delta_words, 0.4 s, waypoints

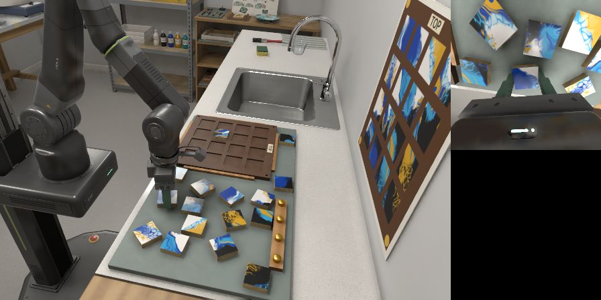R -126 607 630, -1 100 0, 8 0 -100, 51. Base. Camera 642, 3 58 82, 100 -5 0

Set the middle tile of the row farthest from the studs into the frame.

R right 10 up 27 away 10 cw 1 close 11 B500500500
